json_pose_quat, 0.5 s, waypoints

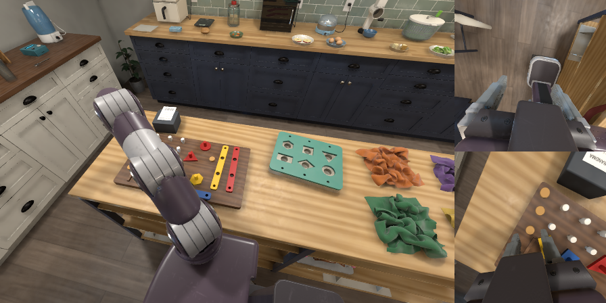R 495 -550 120, 17 -20 -96, -75 -66 0, 44. L 317 230 186, 0 0 -100, 0 -100 0, 94. Base. Head -78 51. Camera -42 -76 749, 13 -61 -78, -98 -21 0
{"right": {"position": [0.495, -0.550, 0.120], "rotation": [0.056, 0.904, -0.407, 0.121], "gripper": 0.044}, "left": {"position": [0.317, 0.230, 0.186], "rotation": [0.000, 1.000, 0.000, -0.001], "gripper": 0.094}, "base": [0.000, 0.000, 0.000], "head": [-1.363, 0.896]}

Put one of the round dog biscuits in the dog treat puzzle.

{"right": {"position": [0.501, -0.551, 0.043], "rotation": [0.058, 0.901, -0.411, 0.128]}, "left": {"position": [0.317, 0.231, 0.186]}}
